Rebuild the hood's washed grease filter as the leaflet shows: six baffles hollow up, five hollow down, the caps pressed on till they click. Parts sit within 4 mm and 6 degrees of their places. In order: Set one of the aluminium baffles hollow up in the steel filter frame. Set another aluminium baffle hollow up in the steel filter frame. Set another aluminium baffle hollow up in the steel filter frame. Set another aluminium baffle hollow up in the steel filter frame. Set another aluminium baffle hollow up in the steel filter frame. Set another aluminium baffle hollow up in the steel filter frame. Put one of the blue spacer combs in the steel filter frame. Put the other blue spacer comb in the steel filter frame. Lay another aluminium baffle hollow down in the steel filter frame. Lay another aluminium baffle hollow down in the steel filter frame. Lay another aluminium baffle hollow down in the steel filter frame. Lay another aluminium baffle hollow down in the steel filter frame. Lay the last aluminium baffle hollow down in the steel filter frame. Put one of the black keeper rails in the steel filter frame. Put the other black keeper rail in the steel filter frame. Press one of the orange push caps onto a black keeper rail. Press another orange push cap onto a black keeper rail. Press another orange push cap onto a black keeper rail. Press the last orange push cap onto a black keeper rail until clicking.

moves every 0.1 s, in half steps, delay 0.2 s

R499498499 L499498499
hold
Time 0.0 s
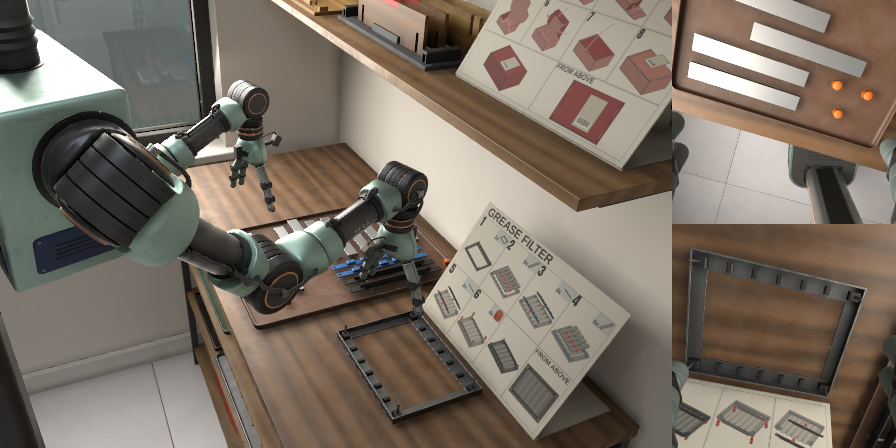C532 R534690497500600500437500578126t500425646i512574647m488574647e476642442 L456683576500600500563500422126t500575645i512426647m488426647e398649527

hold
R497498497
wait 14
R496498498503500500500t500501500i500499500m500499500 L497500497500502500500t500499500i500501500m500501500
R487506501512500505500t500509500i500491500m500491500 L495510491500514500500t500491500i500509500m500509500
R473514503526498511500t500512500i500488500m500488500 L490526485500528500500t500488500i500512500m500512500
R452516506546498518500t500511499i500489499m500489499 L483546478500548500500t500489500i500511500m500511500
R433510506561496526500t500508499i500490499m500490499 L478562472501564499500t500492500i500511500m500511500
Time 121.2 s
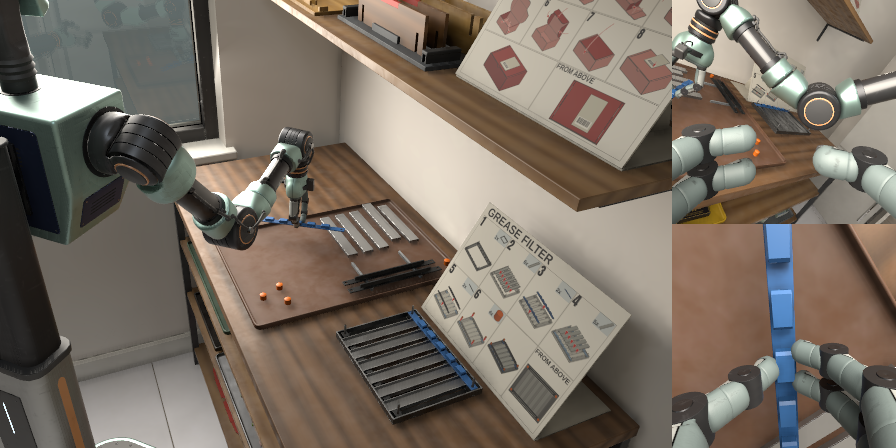C532 R481723611501600504520496598007t500489645i512513647m488513647e448682538 L382678590594502467472451417033t500526629i512476630m488475631e290696542

L502500500 B505503461
R501498498 B507504451
B508504443
B509504435
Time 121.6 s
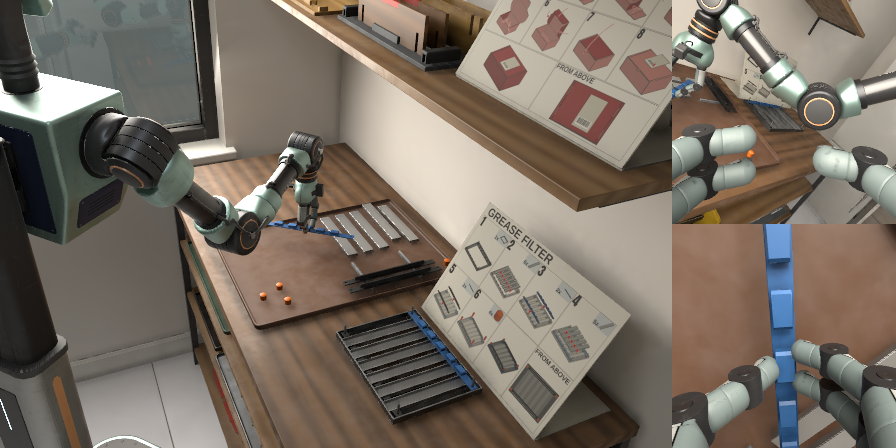C532 R489723603501600504528496596007t500489645i512513647m488513647e450682533 L389678590591502460465451420033t500526629i512476630m488475631e293696549

B510504431
B511505424
B511505419
B511505418
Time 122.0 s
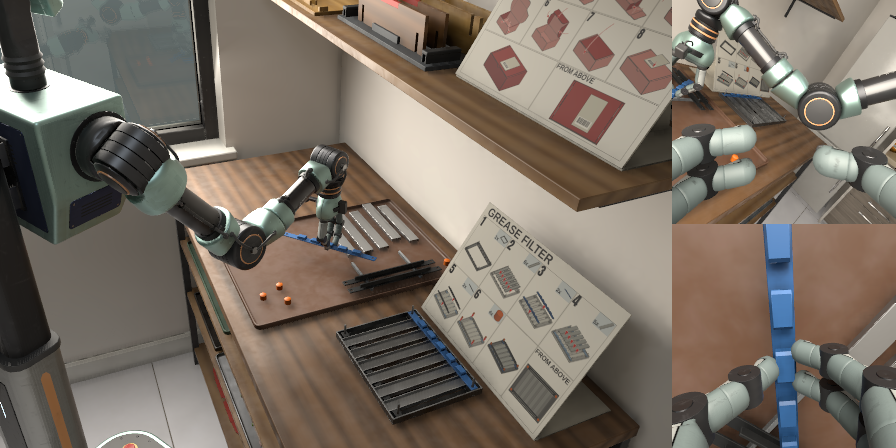C532 R506723578502600503547496588007t500489645i512513647m488513647e455682516 L406678586581502441449451429033t500526629i512476630m488475631e306696568

B512505415
B512505417
B511505419
B511505421
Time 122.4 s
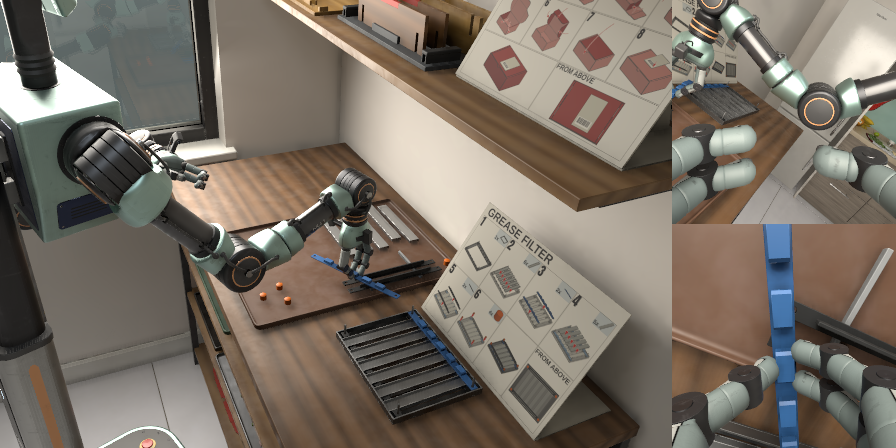C532 R519723550502600503565496576007t500489645i512513647m488513647e455682502 L422678579567502426436451441033t500526629i512476630m488475631e318696581

B511505424
B510505432
B508504436
B507504444
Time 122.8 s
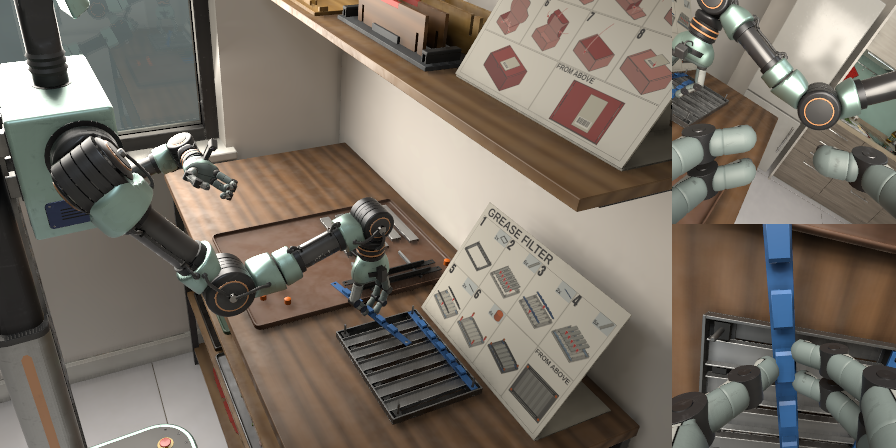C532 R525723518503600502580496559007t500489645i512513647m488513647e452682485 L438678568548502412424451457033t500526629i512476630m488475631e337696593

B506503452
B505503462
B504502472
B503501482
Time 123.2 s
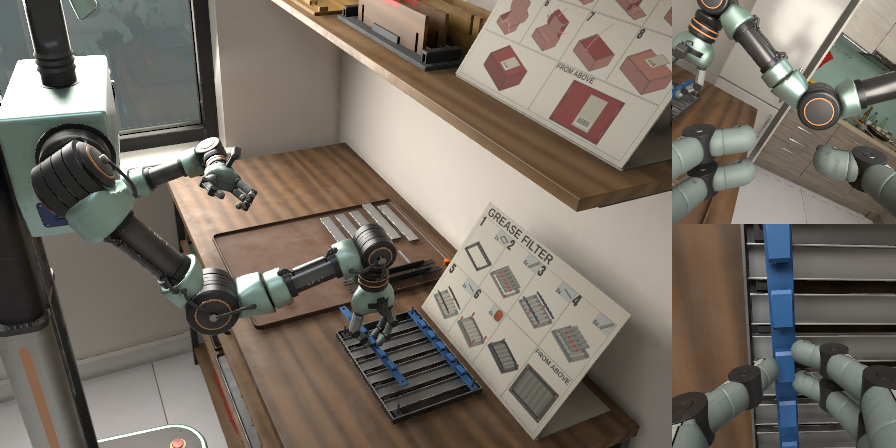C532 R525723493503600502589496545007t500489645i512513647m488513647e448682474 L447678557533502405418451471033t500526629i512476630m488475631e352696600

hold
hold
hold
hold
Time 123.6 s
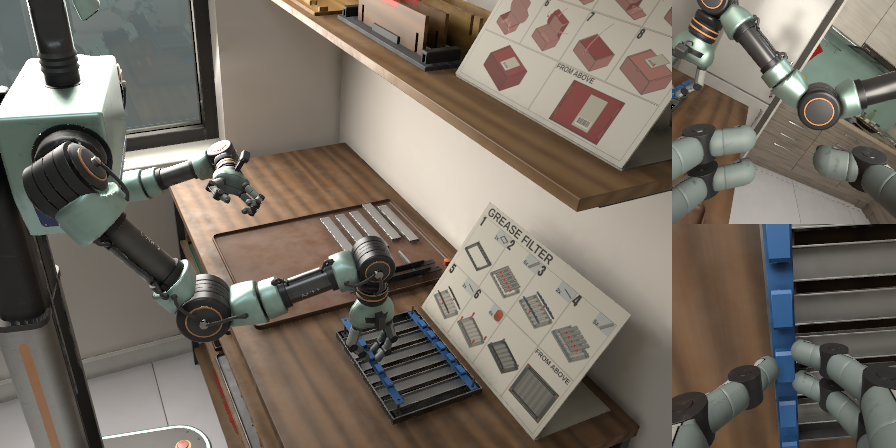C532 R524723485503600502592496540007t500489645i512513647m488513647e446682470 L451678554527502404416451476033t500526629i512476630m488475631e358696601

hold
hold
L519508508511498494500
L541518517524494488500
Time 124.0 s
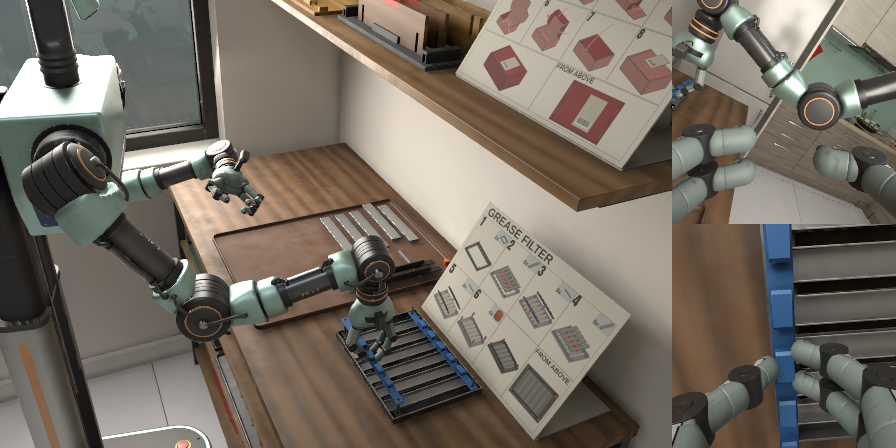C532 R524723485503600501592496540007t500489645i512513647m488513647e446682470 L450678554527502404416451475033t500526629i512476630m488475631e357696601

L571528531541492480500
L597536544551488475500
L611538556557486476500
L611536560558486478500
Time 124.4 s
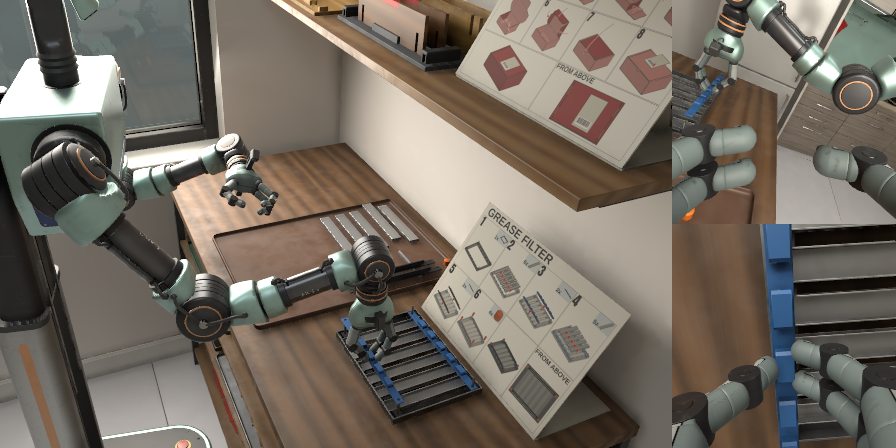C532 R524723485503600501592496540007t500489645i512513647m488513647e446682470 L461683558532518407413467463033t500526629i512476630m488475631e365697603

L613534568559486483500
L611534573557486487500
L607538578559486494500
L600544584560488501500
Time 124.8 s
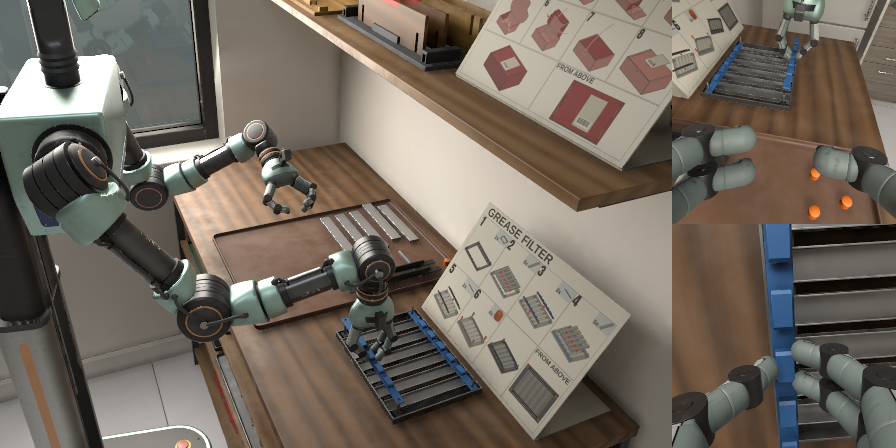C532 R524723485503600501592496540007t500489645i512513647m488513647e446682470 L489693574546551427415502447033t500526629i512476630m488475631e390694603

L591554589565490511500
L578564594569494522500
L553576599572498536500
L524584600570502546500
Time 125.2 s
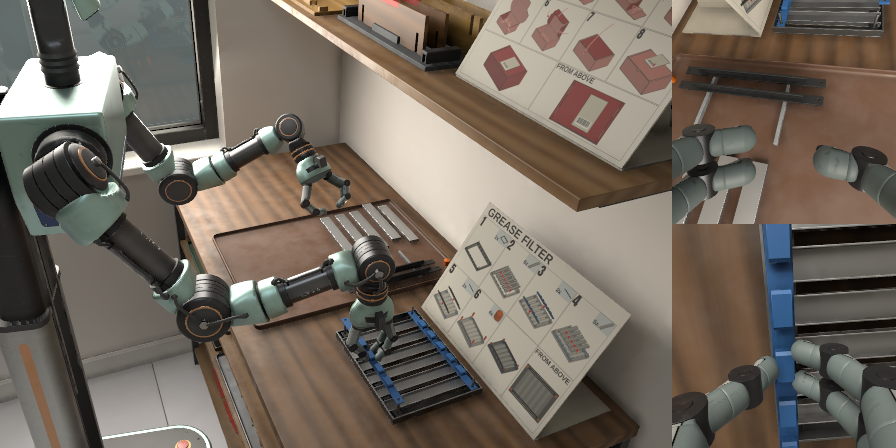C532 R524723485503600501592496540007t500489645i512513647m488513647e446682470 L507703591547576455418519446033t500526629i512476630m488475631e404689601

R498502504 L494574588560506548500
R499508508 L477560573548508546500
R497512512502498501500 L476534542529504529500
R497512512 L486514518514502514500
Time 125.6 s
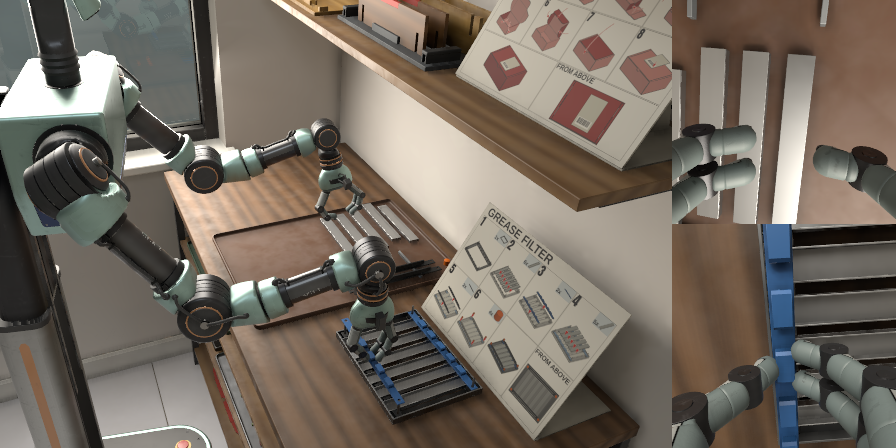C532 R524724486503600502592496540007t500489645i512513647m488513647e446683470 L510720612518598494410514458033t500526629i512476630m488475631e422679598

R499508508t500510496i500491496 L492504503
L496500500502500501500
R498498499
hold
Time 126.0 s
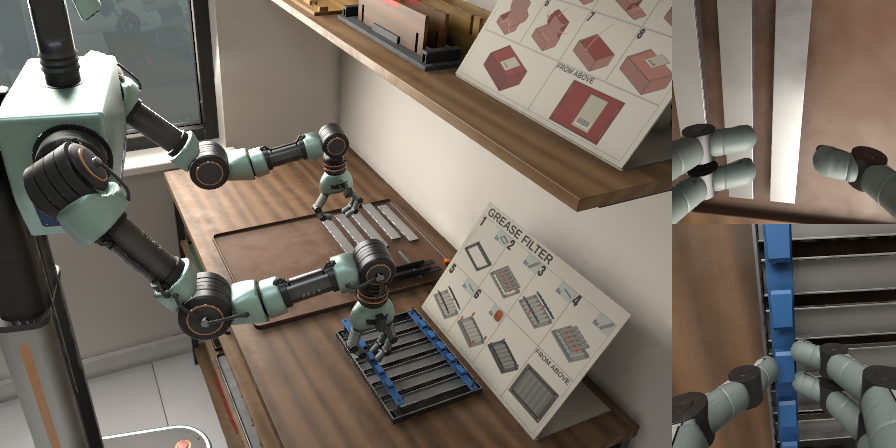C532 R525726488503600502591496541007t500488645i512513647m488513647e446682472 L508724616508600503409508460033t500526629i512476630m488475631e426675597

hold
hold
hold
R497498497
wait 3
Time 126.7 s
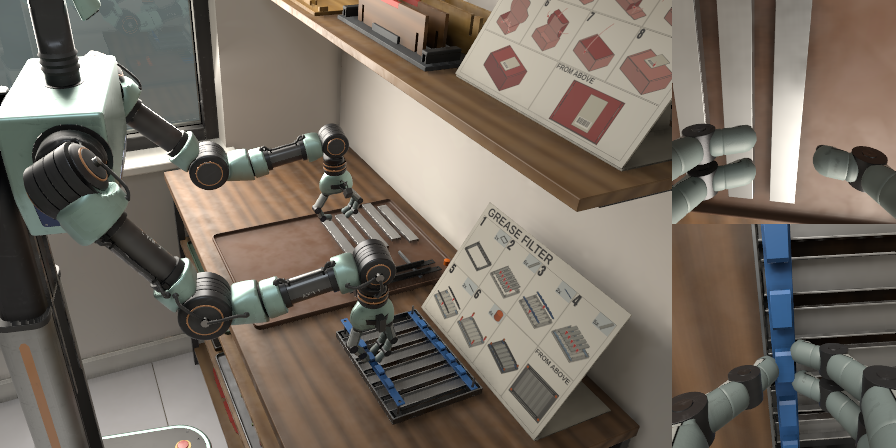C532 R525726488503600502591496541007t500488645i512513646m488513647e445683471 L508724616508600503409508460033t500526629i512476630m488475631e426676597

R497498501 L496520500
R497500501498500499500 L496544500
R497504501 L495560502
R497510501498500499500 L497560503
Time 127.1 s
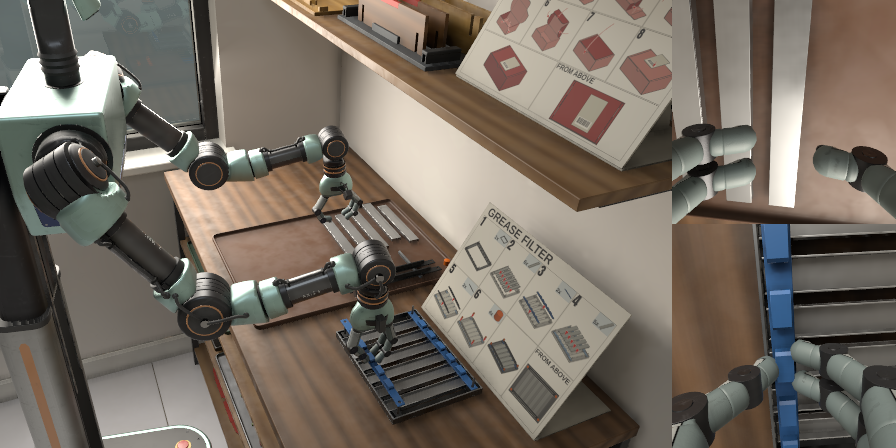C532 R525726487503600502591496541007t500488645i512512646m488513647e445683471 L508727616508600503409508460033t500526629i512476630m488475631e426676597

R497516501 L495550502
R496518500 L496530500
R496520500 L493514497
R496520500 L487504495
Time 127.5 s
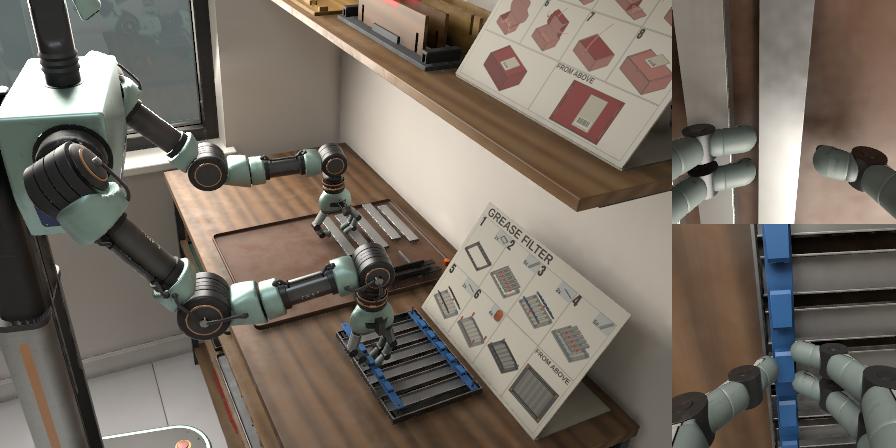C532 R525729488503600501591497541007t500488645i512513646m488513647e445683472 L507738616508600503409508460033t500526629i512476630m488475631e425676597

R498512499 L482500491499500502500
L478500491498500506500
L485504494496500509500
L493506497495500513500
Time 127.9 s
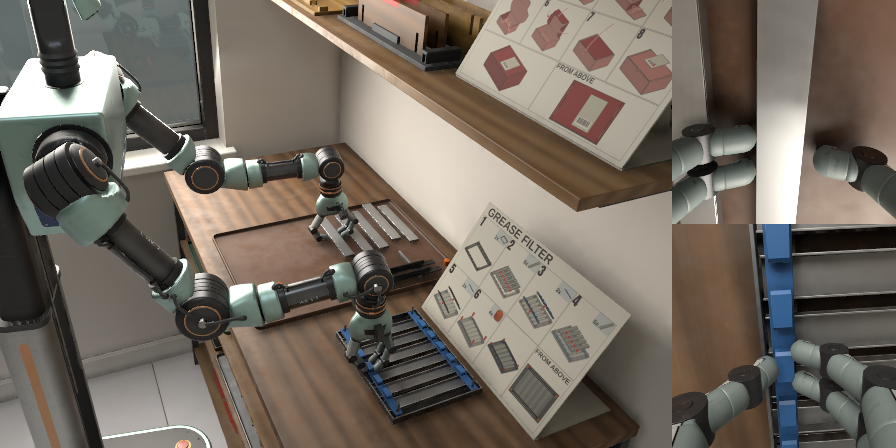C532 R524733488503600501591497541007t500488645i512513646m488513647e444683472 L505740615507600503409507460033t500526629i512476630m488475631e423678596

L498502499
hold
L496500500
hold
